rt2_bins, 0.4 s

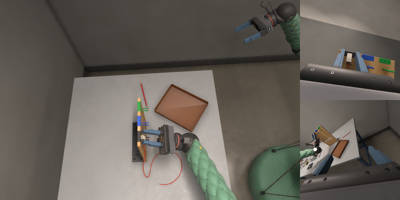R 542 -517 207, 87 34 -36, 19 -90 -39, 110. L 948 43 263, 82 11 56, 13 -99 0, 32. Camera 840 308 1137, 11 -43 -90, -99 -10 -7

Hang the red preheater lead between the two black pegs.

0 128 128 128 128 128 128 0 120 127 128 128 130 127 174
